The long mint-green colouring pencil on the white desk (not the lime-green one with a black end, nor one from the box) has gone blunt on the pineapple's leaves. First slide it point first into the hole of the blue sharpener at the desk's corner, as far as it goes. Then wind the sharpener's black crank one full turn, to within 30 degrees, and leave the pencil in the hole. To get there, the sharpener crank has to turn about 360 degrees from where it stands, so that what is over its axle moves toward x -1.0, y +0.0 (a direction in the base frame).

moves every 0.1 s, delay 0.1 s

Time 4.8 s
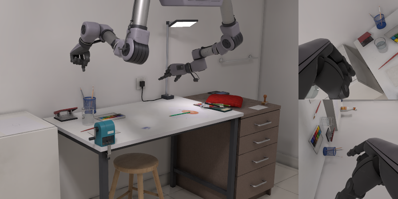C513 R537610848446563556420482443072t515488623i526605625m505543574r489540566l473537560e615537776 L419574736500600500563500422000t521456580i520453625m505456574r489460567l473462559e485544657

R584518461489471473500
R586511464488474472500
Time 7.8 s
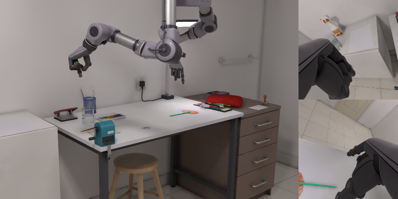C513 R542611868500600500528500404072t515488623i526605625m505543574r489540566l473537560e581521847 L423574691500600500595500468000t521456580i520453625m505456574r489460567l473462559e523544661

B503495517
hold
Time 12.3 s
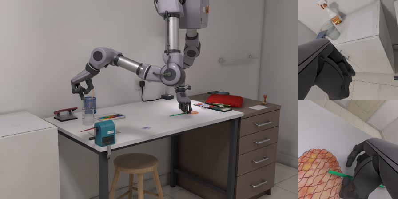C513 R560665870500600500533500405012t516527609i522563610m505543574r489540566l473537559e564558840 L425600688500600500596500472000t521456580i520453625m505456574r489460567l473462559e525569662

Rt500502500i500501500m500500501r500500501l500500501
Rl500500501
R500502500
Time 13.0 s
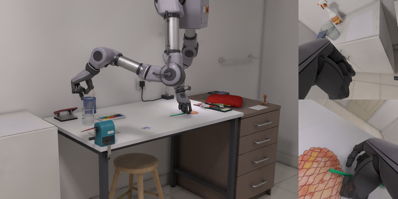C513 R560667870500600500533500405010t516529608i522564610m505543575r489540567l473538560e559558841 L425600688500600500596500472000t521456580i520453625m505456574r489460567l473462559e525569662

R500500500
R500499498
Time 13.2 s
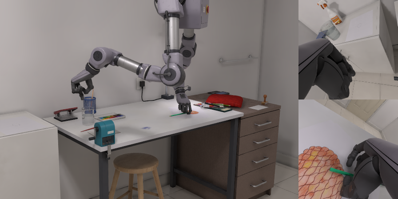C513 R560667870500600500532500405010t515529608i522564609m505543575r489540567l473538560e558558841 L425600688500600500596500472000t521456580i520453625m505456574r489460567l473462559e525569662

hold
hold
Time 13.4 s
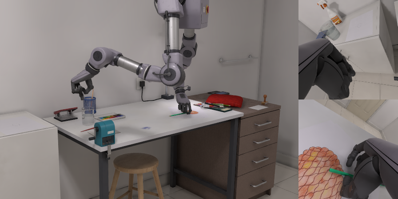C513 R560667870500600500533500405010t516528608i522564609m505543575r489540567l473538560e560559840 L425600688500600500596500472000t521456580i520453625m505456574r489460567l473462559e525569662

hold
hold
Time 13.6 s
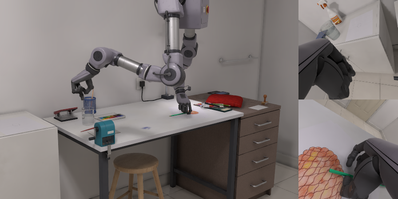C513 R560667870500600500533500405010t516529608i522564610m505543575r489540567l473538560e560559840 L425600688500600500596500472000t521456580i520453625m505456574r489460567l473462559e525569662

hold
Rt500502500i500498500
Rt500505500i500495500
hold
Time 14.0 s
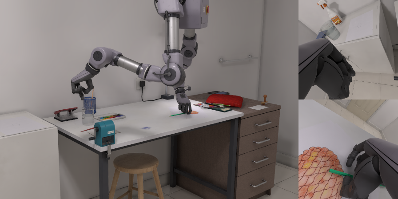C513 R560667870500600500533500405009t516530608i522563610m505543575r489540567l473538560e560559840 L425600688500600500596500472000t521456580i520453625m505456574r489460567l473462559e525569662

R500501500i500495500
Rt500502500i500495500
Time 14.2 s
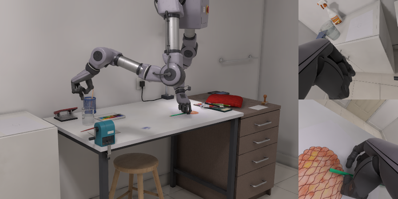C513 R560667870500600500533500405004t516533608i522559610m505543575r489540567l473538560e559559840 L425600688500600500596500472000t521456580i520453625m505456574r489460567l473462559e525569662

Rt500502500i500495500
Rt500503500i500501500
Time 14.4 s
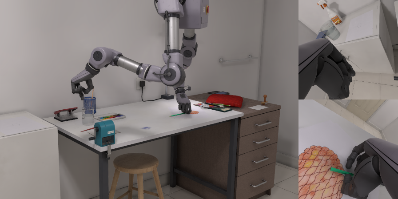C513 R560667870500600500533500405002t516533608i522557610m505543575r489540567l473538560e559559840 L425600688500600500596500472000t521456580i520453625m505456574r489460567l473462559e525569662

Rt500504500
Rt500504500
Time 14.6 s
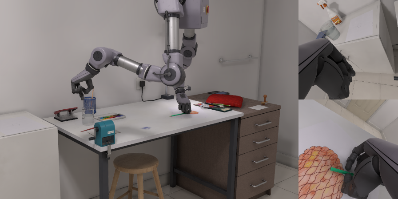C513 R560667870500600500533500405000t515535608i522557609m505543575r489540567l473538560e559559840 L425600688500600500596500472000t521456580i520453625m505456574r489460567l473462559e525569662

Rt500504500i500501500
Rt500504500
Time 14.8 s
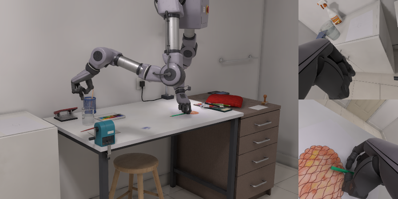C513 R560667870500600500533500405000t515537608i522559609m505543575r489540567l473538560e559559840 L425600688500600500596500472000t521456580i520453625m505456574r489460567l473462559e525569662

hold
Rt500503500
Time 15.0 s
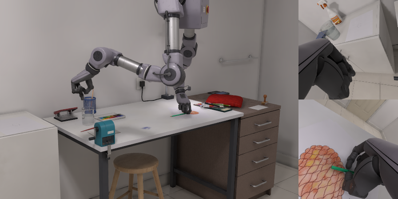C513 R560667870500600500533500405000t515539608i522559609m505543575r489540567l473538560e559559840 L425600688500600500596500472000t521456580i520453625m505456574r489460567l473462559e525569662

Rt500503500
Rt500503500
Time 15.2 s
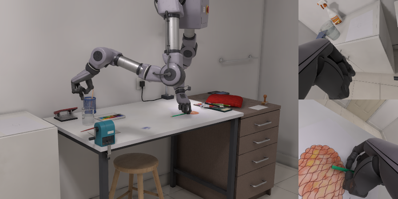C513 R560667870500600500533500405000t515541608i522559609m505543575r489540567l473538560e559559840 L425600688500600500596500472000t521456580i520453625m505456574r489460567l473462559e525569662

Rt500503500
Rt500503500
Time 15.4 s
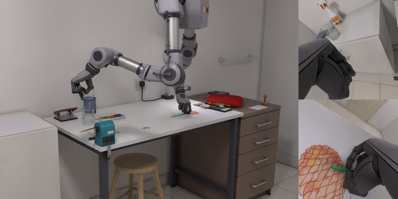C513 R560667870500600500533500405000t515542608i522559609m505543575r489540567l473538560e559559840 L425600688500600500596500472000t521456580i520453625m505456574r489460567l473462559e525569662

Rt500499500i500499500m500500499r500500499
Rt501502498i500496498m500500497r500500498l500500498
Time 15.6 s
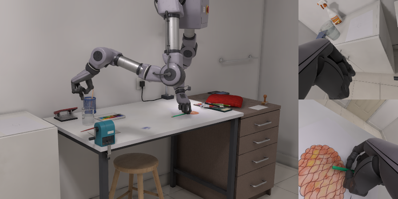C513 R560667870500600500533500405000t515543608i522559610m505543575r489540567l473538560e559559840 L425600688500600500596500472000t521456580i520453625m505456574r489460567l473462559e525569662

Rt501503498i500495498r500500497
Rm500500497r500500497l500500497
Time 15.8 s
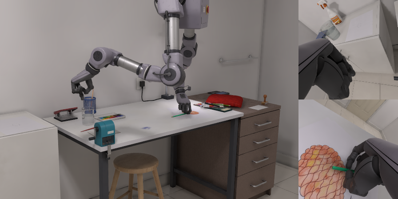C513 R560667870500600500533500405000t515542608i522558609m505544573r489540565l473538559e559559840 L425600688500600500596500472000t521456580i520453625m505456574r489460567l473462559e525569662

R500500500m500500497r500500497
Rm500500497r500500497l500500498
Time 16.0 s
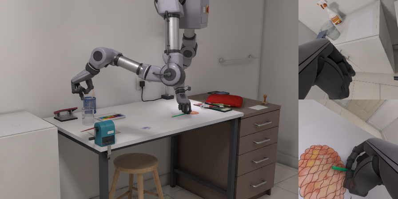C513 R560667870500600500533500405000t515543608i522558609m505544571r489540563l473538557e559559840 L425600688500600500596500472000t521456580i520453625m505456574r489460567l473462559e525569662

Rm500500497r500500497l500500498
Rm500500497r500500497l500500498
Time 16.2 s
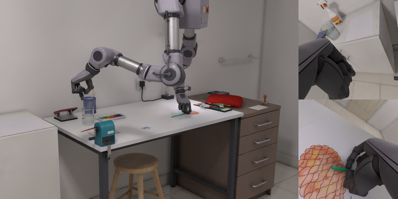C513 R560667870500600500533500405000t515543608i522558609m505544569r489540561l473538556e559559840 L425600688500600500596500472000t521456580i520453625m505456574r489460567l473462559e525569662

Rt501504498i500495498m500500497r500501498l500500498
R500499500t501507497i499493497l500501498 L501500503501500498500
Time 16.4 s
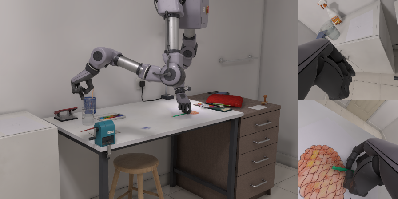C513 R560667870500600500533500405000t515543608i522558609m505544567r489540559l473538555e559559840 L425600688500600500596500472000t521456580i520453625m505456574r489460567l473462559e525569662

R500497500t501507496i499493496r500501500l500501499 L503501506503499496500
R500495500t502508496i500492496 L505502512506498493500
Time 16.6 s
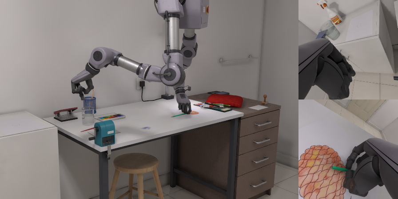C513 R560666870500600500533500405000t515543608i522557609m505544566r488541559l473538553e561558840 L425600689502600501596499472000t521456580i520453625m505456574r489460567l473462559e524570663

R501492500t502509495i499491495m500500501 L509504517508497490500
R500486500500500501500 L510505521510496487500
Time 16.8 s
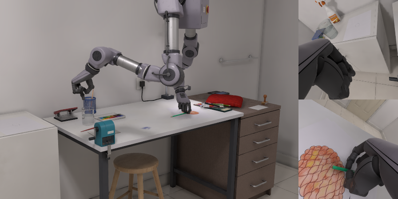C513 R560665870500600500533500405000t515543608i522557609m505544566r488541559l473539553e564558840 L427600692507600506596495474000t521456580i520453625m505456574r489460567l473462559e523570665

R499480499502499501500t502510495i499490494m500501500l500501500 L511506524512496485500
R497474496504498503500t502511494r500501499 L512506525512496485500
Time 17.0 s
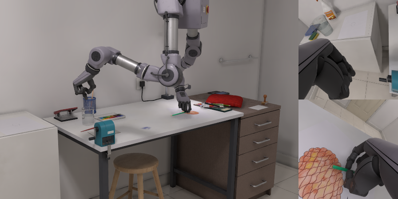C513 R560662870500600501533501406000t515543608i522557609m505544566r488541559l473539553e573555841 L429601697517598514596487476000t521456580i520453625m505456574r489460567l473462559e521571667

R494470491507496506500t503511494i499489493l500501499 L512505524512496485500
R489467486511494510500 L512506525512495484500
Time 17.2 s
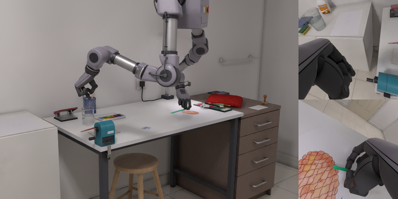C513 R559656869497600505535505406000t514544607i522557610m505544566r488542558l472539553e585549842 L432602702527594523595479477000t521456580i520453625m505456574r489460567l473462559e519571670

R484468479514491514500t504512493i499487492m500500499 L512506525512495484500
R480472473517489518500 L512506525512496485500
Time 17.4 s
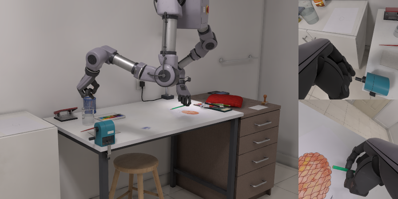C513 R556649866490599514539517409000t514544607i522557609m505545566r488542558l472540553e596540844 L435604708536587532593469479000t521456580i520453625m505456574r489460567l473462559e518572672

R477477470519488521500t504513492i499486491m500500498r500500499l500500499 L513507524512496485500
R475483468521487524500 L513507525512495484500
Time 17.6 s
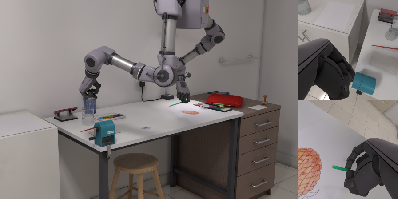C513 R552643861476594524543533416000t514544607i522557610m505544565r488542558l472540552e604533843 L438605714544580540590461478000t521456580i520453625m505456574r489460567l473462559e517572673

R473489468521486526500t504514491i499485490r500501499 L513507526513495484500
R476494472519487524500 L513507525513496484500
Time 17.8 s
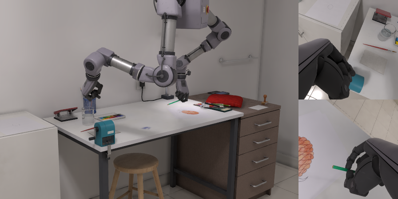C513 R546640855458584535543552426000t514544607i522557610m505545564r488542557l472540552e611534833 L441606719552570549585453478000t521456580i520453625m505456574r489460567l473462559e517572675

R479497477516489522500 L514508525513496484500
R485500485512492516500 L513508526512495485500
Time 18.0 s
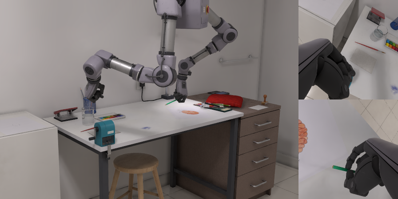C513 R540638849442571540539567437000t514544607i522557610m505545564r488543557l472540552e615536821 L444607725558559557580445475000t521456580i520453625m505456574r489460567l473462559e517572676

R491501491508495510500 L514508526512495485500
R496501495504497505500 L513507524511496486500
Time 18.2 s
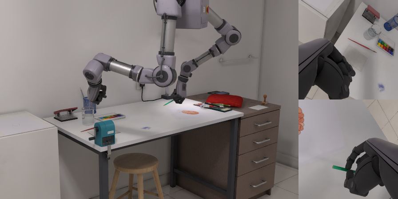C513 R537638846433562542535575445000t514544607i522557610m505545564r488543557l472540552e616538814 L447608731561547564575439473000t521456580i520453625m505456574r489460567l473462559e517572678

L511506520510497488500
L507504516507497491500
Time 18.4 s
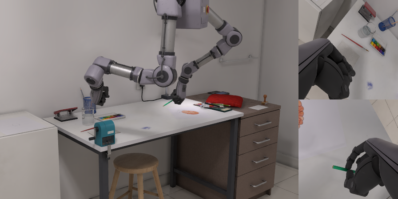C513 R536638845431559542534577447000t514544607i522557610m505545564r488543557l472540552e617539813 L450609736564536568569434470000t521456580i520453625m505456574r489460567l473462559e517573680

R500500501500500501500 L505503510504498494500
L502502504502499497500
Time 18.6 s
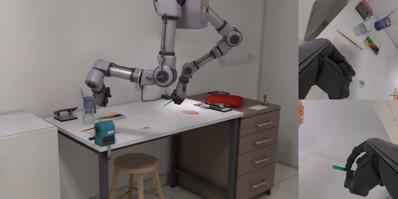C513 R536638845431559542534578447000t514544607i522557610m505545564r488543557l472540552e617538813 L451610739564528571566432468000t521456580i520453625m505456574r489460567l473462559e518573681

R500501500
L500500500
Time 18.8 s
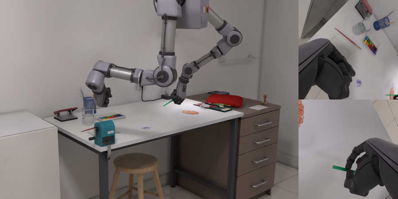C513 R536638846430558542533578447000t514544607i522557610m505545564r488543557l472540552e617538813 L452610740565526572564431467000t521456580i520453625m505456574r489460567l473462559e517573681

hold
hold
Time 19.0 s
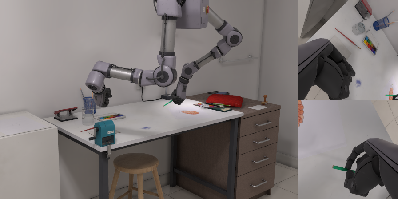C513 R536638845430558542533578447000t514544607i522557610m505545564r488543557l472540552e617539813 L452610740564526572565431467000t521456580i520453625m505456574r489460567l473462559e518573681

B501504499
B502511496
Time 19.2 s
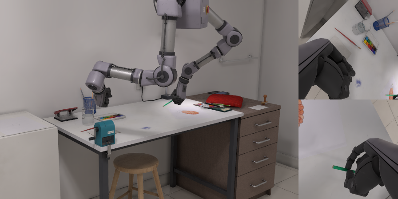C513 R536638845430558542533578447000t514544607i522557610m505545564r488543557l472540552e616539812 L452610740564526572565431467000t521456580i520453625m505456574r489460567l473462559e517573680

B504520492
B506529488
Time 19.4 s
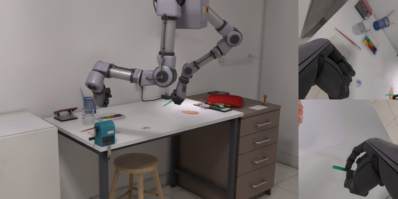C513 R536638843431558542533578447000t514544607i522557610m505545564r488543557l472540552e616539808 L451610738565526571564431467000t521456580i520453625m505456574r489460567l473462559e515573677

B508536485
B510543482
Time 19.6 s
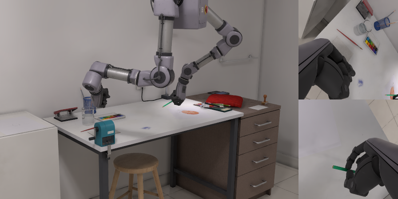C513 R535638837431558543532578446000t514544607i522557610m505545564r488543557l472540552e614539800 L448610734566526570564431466000t521456580i520453625m505456574r489460567l473462559e510573672

B512550479
B513556476
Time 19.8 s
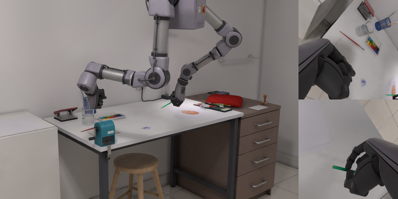C513 R533638829433558545530578445000t514544607i522557610m505545564r488543557l472540552e610539789 L443610728568526568563431464000t521456580i520453625m505456574r489460567l473462559e503573664

B514562474
B516566472
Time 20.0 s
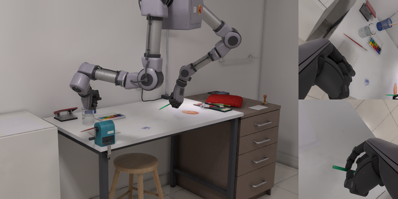C513 R530638819434558548528578444000t514544607i522557610m505545564r488543557l472540552e606538775 L437610721571526566561431462000t521456580i520453625m505456574r489460567l473462559e494573654

B516569472
B516570471
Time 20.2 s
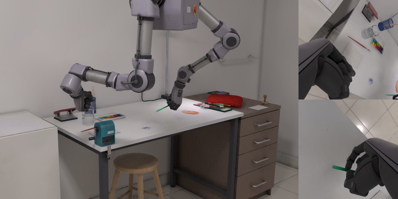C513 R526638806436558550526578443000t514544607i522557610m505545564r488543557l472540552e600539760 L429610712573526563560431459000t521456580i520453625m505456574r489460567l473462559e484573643

B517572470
B517571470
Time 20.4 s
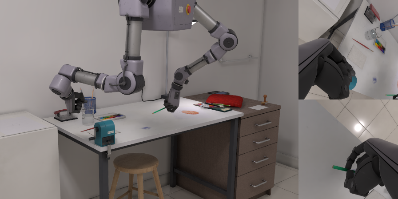C513 R522638794438558553524578442000t514544607i522557610m505545564r488543557l472540552e594538744 L421610704576526560558431457000t521456580i520453625m505456574r489460567l473462559e472573632

B517569471
B516566472
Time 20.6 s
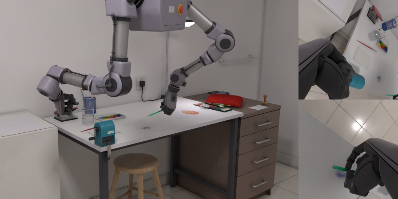C513 R516638781441558556521578441000t514544607i522557610m505545564r488543557l472540552e587539729 L411610696578526556556431454000t521456580i520453625m505456574r489460567l473462559e460573622

B515563474
B513558476
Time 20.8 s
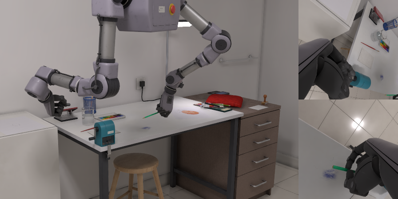C513 R511638770443558558519578440000t514544607i522557610m505545564r488543557l472540552e580539715 L403610689581526553554431452000t521456580i520453625m505456574r489460567l473462559e449573614

B512555477
B511548480
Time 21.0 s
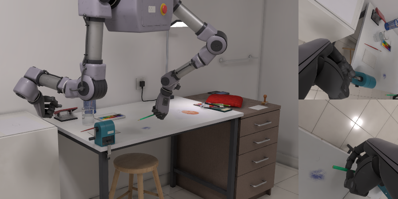C513 R507638760445558560516578439000t514544607i522557610m505545564r488543557l472540552e573539703 L396610683582526550552431450000t521456580i520453625m505456574r489460567l473462559e439573606

B509540483
B507532486
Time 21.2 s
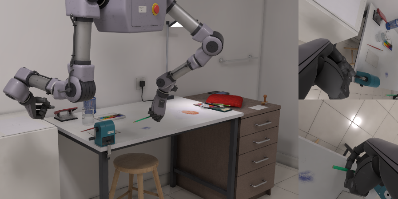C513 R502638752447558561515578439000t514544607i522557610m505545564r488543557l472540552e568539694 L389610678584527548551431449000t521456580i520453625m505456574r489460567l473462559e432573601

B505525490
B504517494
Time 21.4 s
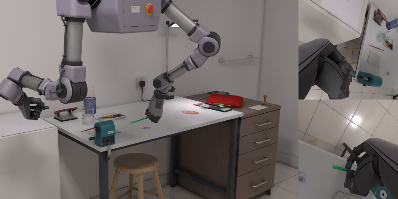C513 R500638747448558563514578439000t514544607i522557610m505545564r488543557l472540552e564539689 L385610676585526546550431448000t521456580i520453625m505456574r489460567l473462559e427573598

B502508497
hold
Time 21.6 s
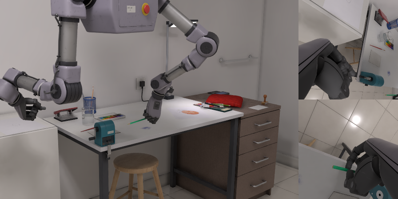C513 R498638745449558563513578439000t514544607i522557610m505545564r488543557l472540552e563539687 L383610674585526545550431447000t521456580i520453625m505456574r489460567l473462559e425573597

hold
Rt505515492m500501499r500500499l500501499
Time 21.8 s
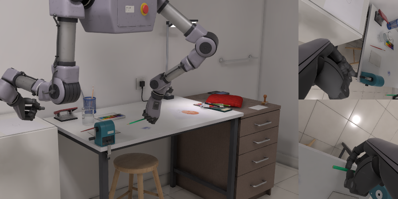C513 R499638745449558563513578439000t514544607i522557610m505545564r488543557l472540552e563539687 L383610674585526545550431447000t521456580i520453625m505456574r489460567l473462559e425573597

hold
hold
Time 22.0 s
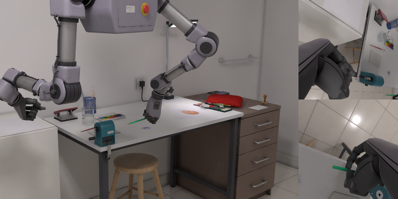C513 R498638745449558563513578439000t514544608i522557610m505545563r488543556l472540551e563539687 L383610674585526545550431447000t521456580i520453625m505456574r489460567l473462559e425573597

hold
R498501501
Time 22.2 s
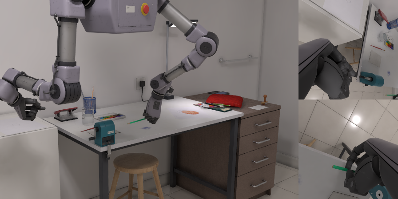C513 R499638745449558563513578439000t514544608i522558610m505545563r488543556l472541551e563539687 L383610674585526545550431447000t521456580i520453625m505456574r489460567l473462559e425573597

R495502503
R490505507499501501500
